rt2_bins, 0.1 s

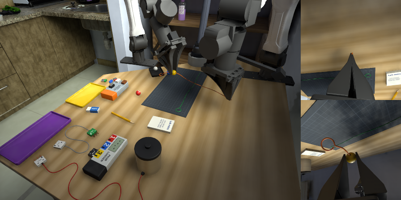R 268 -61 83, 37 56 -75, -84 55 -1, 19. L 371 145 77, -5 -5 -100, 89 -45 -2, 0. Camera 864 91 411, -73 -31 -60, -36 93 -4

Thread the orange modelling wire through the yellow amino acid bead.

0 128 128 128 128 128 135 194 128 129 128 128 128 128 255
